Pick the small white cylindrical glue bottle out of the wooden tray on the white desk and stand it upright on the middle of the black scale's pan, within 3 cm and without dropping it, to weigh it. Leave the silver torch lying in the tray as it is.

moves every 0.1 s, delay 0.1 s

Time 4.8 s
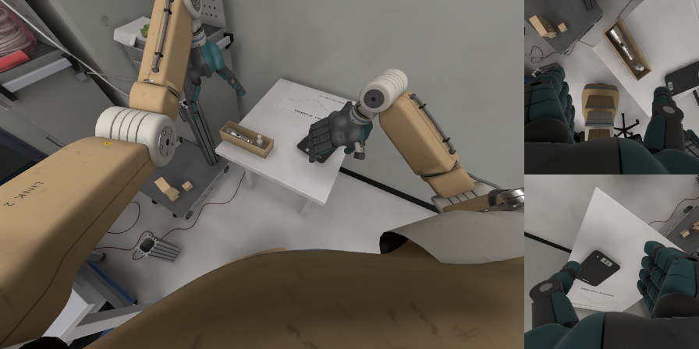C558 R562627359491598520401490503110t500428681i543564684m514564684r486564684l457564684e611598286 L458599390506599510591490540156t500597680i543407683m514407683r486407683l457407683e444563306

R457514529501512503500t500511500i500488500m500488500r500488500l500488500 L463528486499493500500
R456512529500512503500t500511500i500488500m500488500r500488500l500488500 L464528485499493500500
R456510529500512502500t500511500i500488500m500488500r500488500l500488500 L466526484499493500500
R456508529500512502500t500511500i500488500m500488500r500488500l500488500 L468524484499494500500
R456506530500512502500t500511500i500488500m500488500r500488500l500488500 L473521484498495501500
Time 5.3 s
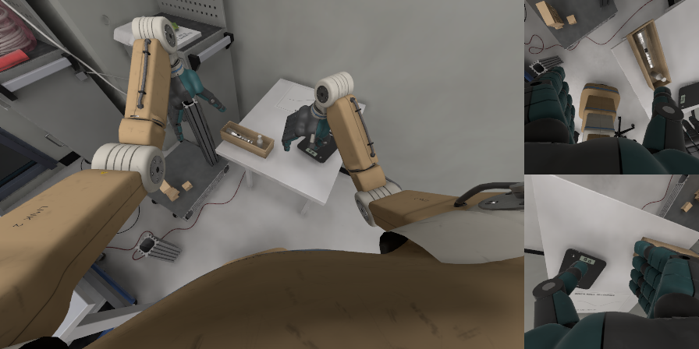C558 R539634376491597521404486526078t500442681i543547684m514547684r486547684l457547684e577609297 L440614383506599510585490551156t500597680i543407683m514407683r486407683l457407683e435577298

R457505530501512503500t500512500i500488500m500488500r500488500l500488500 L478517485498496501500
R457505530501512503500t500512500i500495500m500495500r500495500l500495500 L483512489499497501500
R456506530501513503500t500512500i500495500m500495500r500495500l500495500 L488508491
R456507530500512503500t500512500i500496500m500496500r500496500l500496500 L494503494500499500500
R459510529500512503500t500503499i500497499m500497499r500497499l500497499
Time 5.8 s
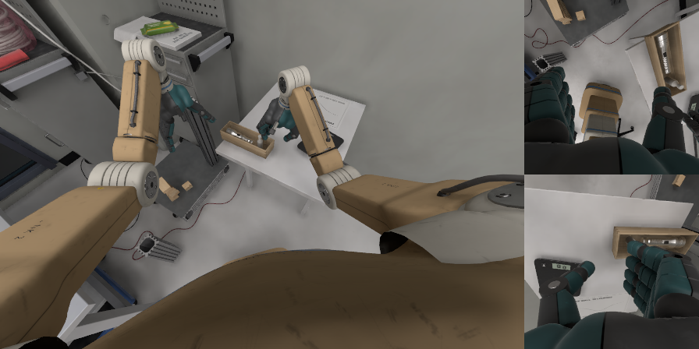C558 R516638392491597521414482547053t500457681i543536684m514536684r486536684l457536684e553603307 L432621378504600508583492556156t500597680i543407683m514407683r486407683l457407683e431583294

R465511525501510503500t500512497i500492499m500492499r500492499l500492499 L500499498
R471512520501508502500t500505500i500498500m500498500r500498500l500498500
R480509514502507502500t500508499i500498500m500498500r500498500l500498500
R487505509502505502500t500516496i500495499m500495499r500495499l500495499
R495502505t500500501i500502500m500502500r500502500l500502500 L500498498
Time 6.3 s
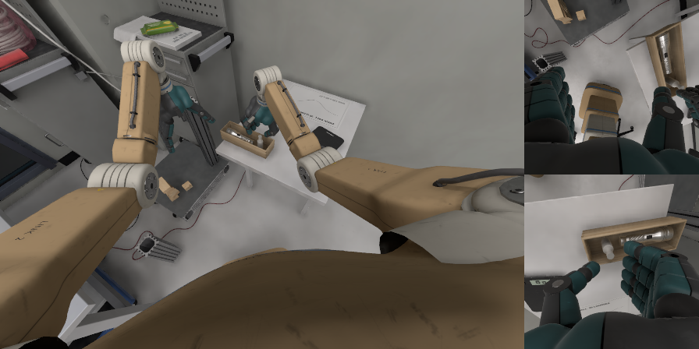C559 R502644402492597522422480560038t500467679i543531683m514531683r486531683l457531683e542595314 L432621378504600508582492556156t500597680i543407683m514407683r486407683l457407683e431583294

R499500501t500497501
R501499499
hold
hold
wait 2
R501497498 L501497497
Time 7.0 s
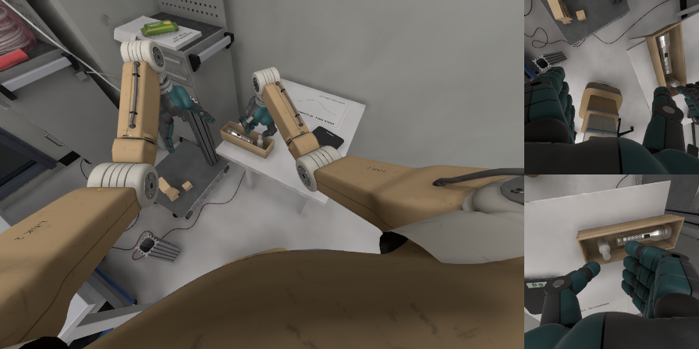C559 R502645403491597523422479560043t500464680i543533683m514533683r486533683l457533683e542595314 L432621378504600508582492556156t500597680i543407683m514407683r486407683l457407683e431583294

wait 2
R500498498 L500498498
hold
R500499498t500502500i500498500m500498500r500498500l500498500
R501503498t500505500i500496500m500496500r500496500l500496500
R502508498
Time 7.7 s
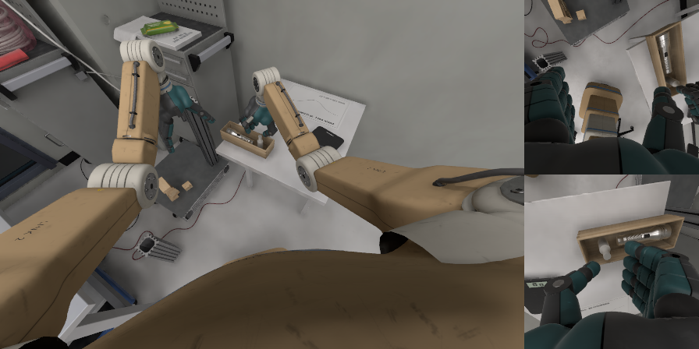C559 R502645403491597523422479560040t500465680i543532683m514532683r486532683l457532683e542596313 L432620378504600508582492556156t500597680i543407683m514407683r486407683l457407683e431583294

R502514498i500496500m500496500r500496500l500496500
R502518498t500504500i500496500m500496500r500496500l500496500
R501518498i500496500m500496500r500496500l500496500
R500515498t500506499i500499500m500499500r500499500l500499500
R500509498t500501500i500499500m500499500r500499500l500499500
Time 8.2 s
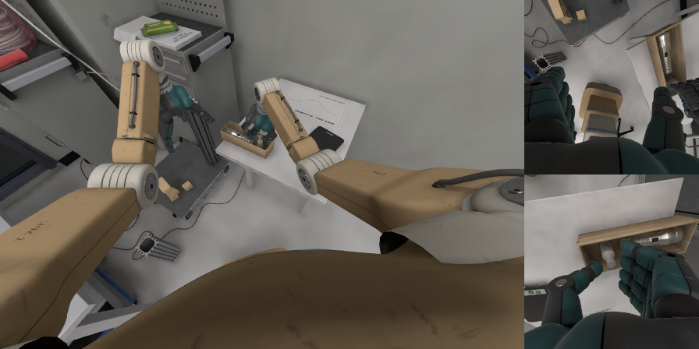C559 R502654403491597522422479560030t500470680i543526683m514526683r486526683l457526683e543597312 L432620378504600508582492556156t500597680i543407683m514407683r486407683l457407683e431583294

R500504498t500505499i500499500m500499500r500499500l500499500
R500500499t500512496i500495499m500495499r500495499l500495499
Rt500501500i500500501m500500501r500500501l500500501
Rt500506499i500498500m500498500r500498500l500498500
Rt500494502i500501501m500501501r500501501l500501501
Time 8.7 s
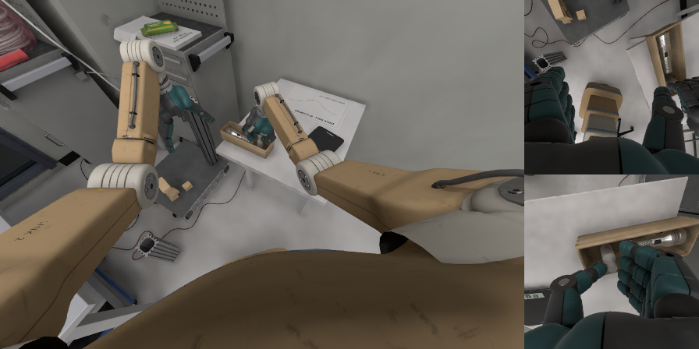C559 R502656403491597523422479560021t500477679i543524683m514524683r486524683l457524683e542597312 L432620378504600508582492556156t500597680i543407683m514407683r486407683l457407683e431583294

Rt500499502i500498500m500498500r500498500l500498500
R501501498t500501501i500496500m500496500r500496500l500496500
R501503499t500503501i500495500m500495500r500495500l500495500
R501503499t500504500i500495500m500495500r500495500l500495500
R500500499t500504500i500495500m500495500r500495500l500495500
Rt500504500i500495500m500495500r500495500l500495500
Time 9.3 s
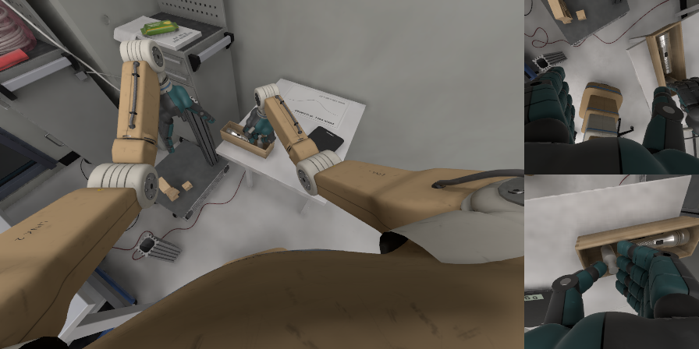C559 R503658403491597523423479560014t500478680i543519683m514519683r486519683l457519683e543597312 L432620378504600508582492556156t500597680i543407683m514407683r486407683l457407683e431583294

Rt500504500i500495500m500495500r500495500l500495500
Rt500504500i500495500m500495500r500495500l500495500
Rt500504500i500495500m500495500r500495500l500495500
Rt500499500i500495500m500501500r500495500l500495500
Ri500495500r500501500l500495500
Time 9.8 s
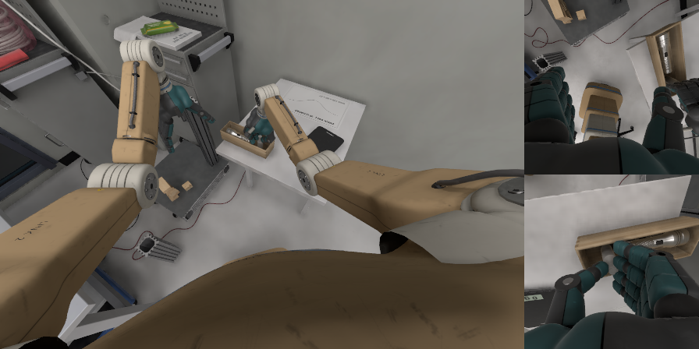C559 R503658403491597523423479560006t500481680i543513684m514513684r486513684l457513684e543597312 L432620378504600508582492556156t500597680i543407683m514407683r486407683l457407683e431583294

Rt500501500i500498500m500499500r500499500l500498500
Rt500505498i500498499m500499499r500499499l500498499
Rt500509497i500497499m500497499r500497499l500497499
Rt500510496i500496498m500496498r500496498l500496498
hold
hold
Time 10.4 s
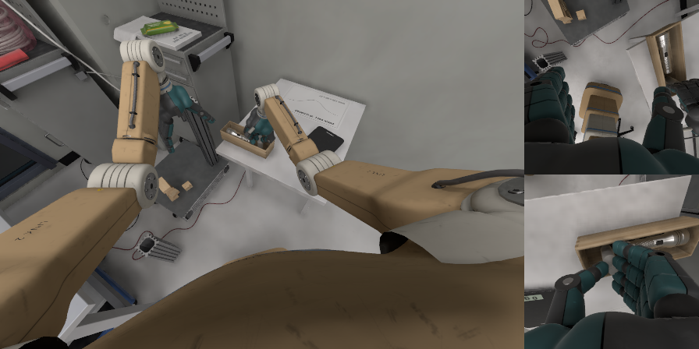C559 R503658403491597523423479560004t500482680i543512683m514512683r486512683l457512683e543597312 L432620378504600508582492556156t500597680i543407683m514407683r486407683l457407683e431583294

Rt500508497
hold
hold
R499498498
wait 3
R501491498500501500500
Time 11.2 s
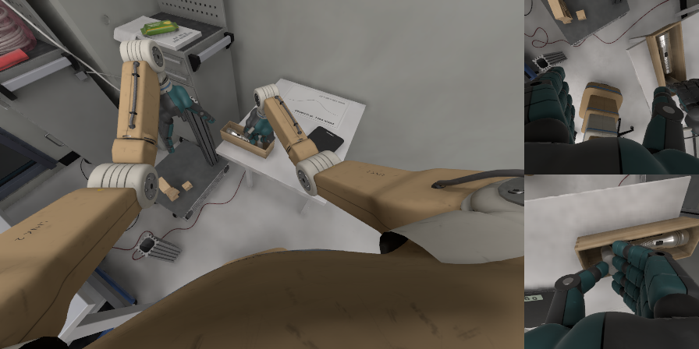C559 R502658403491597523422479560004t500482680i543512683m514512683r486512683l457512683e542597311 L432620378504600508582492556156t500597680i543407683m514407683r486407683l457407683e431583294

R501482498
R501469499500502500500
R504460499500503500500
R517459501500503500500
R534467503499504500500
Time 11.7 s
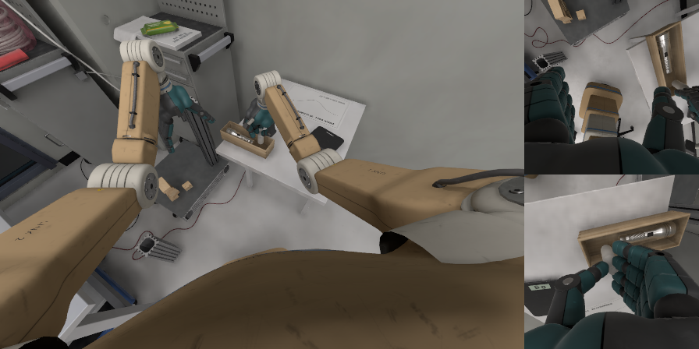C559 R505643403492597524425479563004t500482680i543512683m514512683r486512683l457512683e545596313 L432620378505600508582492556156t500597680i543407683m514407683r486407683l457407683e431583294

R548483505499504500500
R554497506499504500500
R556504506499504500500 L501498499
R556504506500504500500
R555504505500504500500
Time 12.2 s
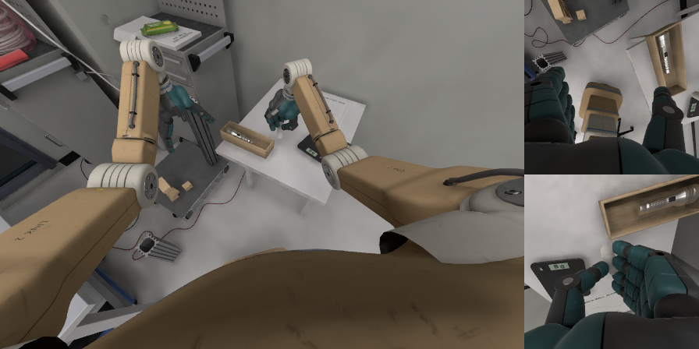C559 R533640407493597523430479568004t500482680i543512683m514512683r486512683l457512683e564596315 L432620378504600508583492556156t500597680i543407683m514407683r486407683l457407683e431583294

R554505505500504500500
R554505505500504499500
R554505505500504499500
R554504505500505500500
R553504505500505500500
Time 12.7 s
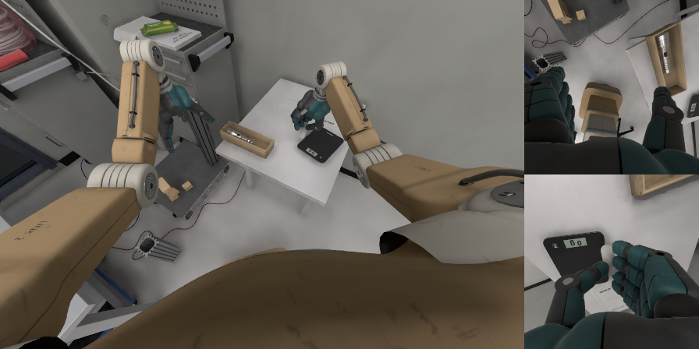C559 R562644410495597523436479574004t500482680i543512683m514512683r486512683l457512683e583593315 L432620378504600508583492556156t500597680i543407683m514407683r486407683l457407683e430583294

R550505505501504500500
R547506504501503499500
R538510503500503499500
R528512502500503500500
R516512500
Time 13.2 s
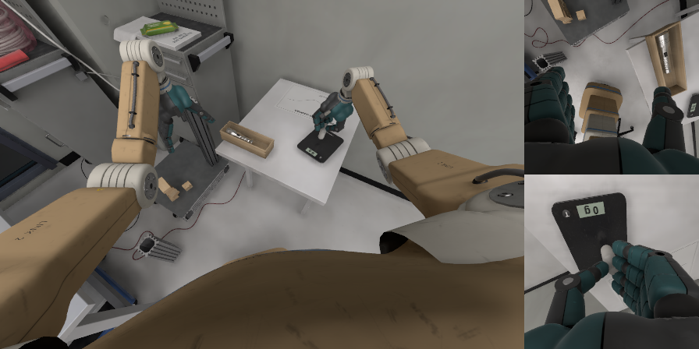C559 R584650413496597523440479578004t500482680i543512683m514512683r486512683l457512683e593588315 L431620378504600508583492556156t500597680i543407683m514407683r486407683l457407683e430583294

R507508498501501499500
R501503498
hold
hold
R500498498
R501500498
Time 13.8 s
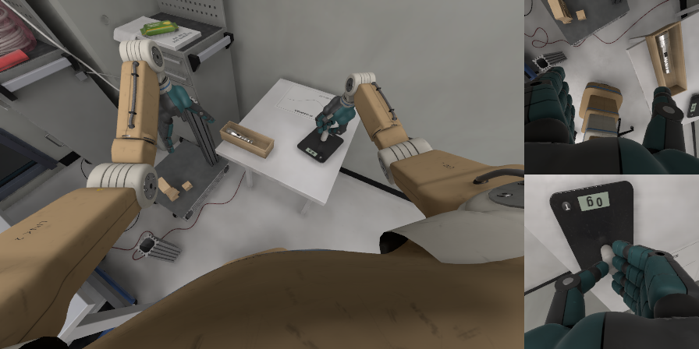C559 R587653413497597523441479578004t500482680i543512683m514512683r486512683l457512683e594588314 L431620378504600508582492556156t500597680i543407683m514407683r486407683l457407683e430583294

R501502497
R501502497
R501502497
R500501498
R500501498
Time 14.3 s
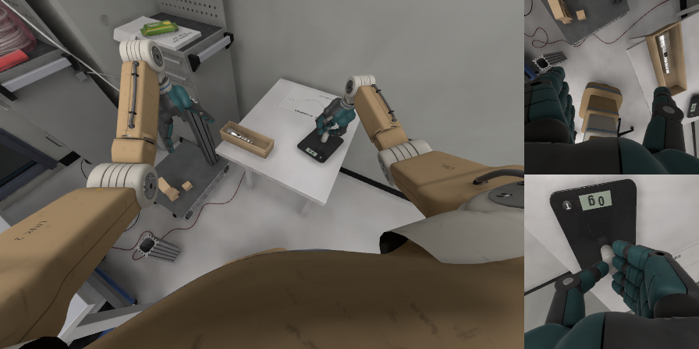C559 R587655413497597524441479578004t500482680i543512683m514512683r486512683l457512683e594589314 L431620378504600508583492556156t500597680i543407683m514407683r486407683l457407683e430583294

R499497498
hold
hold
hold
hold
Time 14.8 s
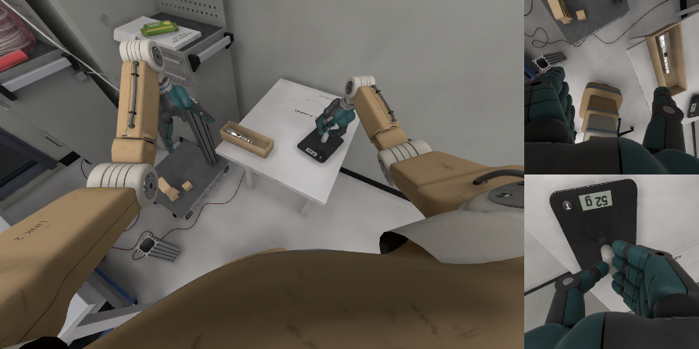C559 R587655413497597523441479578003t500482680i543512683m514512683r486512683l457512683e593589314 L431620378504600508583492556156t500597680i543407683m514407683r486407683l457407683e430583294

hold
R500498498t500506498m500497499
R500499498t500502500i500499500m500499500r500499500l500499500
Rt500499500i500501500m500501500r500501500l500501500
Rt500499500
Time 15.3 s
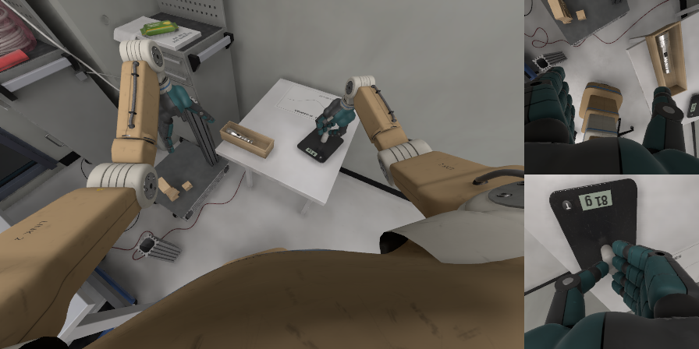C559 R587655413497597524441479578004t500482680i543512683m514512683r486512683l457512683e594589314 L431620378504600508583492556156t500597680i543407683m514407683r486407683l457407683e430583294

Rt500498500i500502500m500502500r500502500l500502500
Rt500497500i500503500m500503500r500503500l500503500
Rt500494500i500506500m500507500r500507500l500506500
Rt500488500i500512500m500512499r500512499l500512500
Rt500484500i500517500m500518500r500518500l500517500
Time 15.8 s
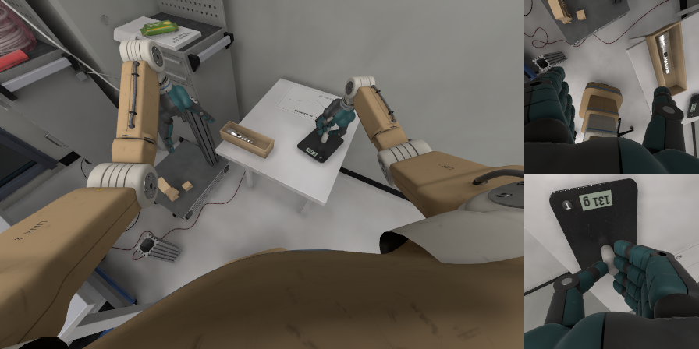C559 R587655413497597523441479578013t500478680i543517683m514517683r486517683l457517683e593589314 L431620378504600508583492556156t500597680i543407683m514407683r486407683l457407683e430583294

Ri500514500l500514500
Rt500492500
Rt500496500
hold
R499494498t500494500i500505500m500505500r500505500l500505500
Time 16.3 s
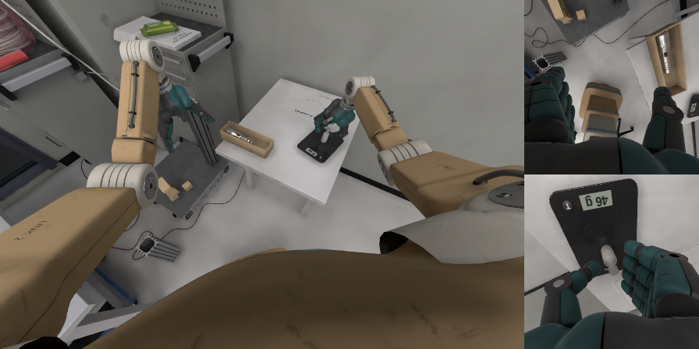C559 R587655413497597524441479578042t500465680i543533683m514533683r486533683l457533683e594589314 L431620378504600508583492556156t500597680i543407683m514407683r486407683l457407683e430583294

R499487498t500489500i500510500m500510500r500510500l500510500
R500476497t500487500i500513500m500513500r500513500l500513500
R500463496
R498457488
R496458476i500502500m500502500r500502500l500502500
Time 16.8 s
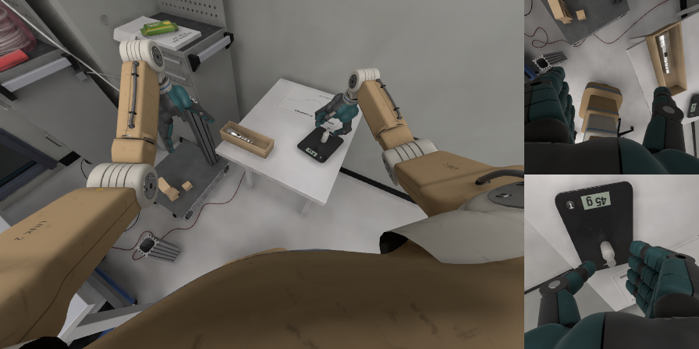C559 R587644412497597524441479578065t500454680i543545683m514545683r486545683l457545683e599587312 L431620378504600508583492556156t500597680i543407683m514407683r486407683l457407683e430583294

R495464469
R496471471
R497479478
R497486486
R498492492
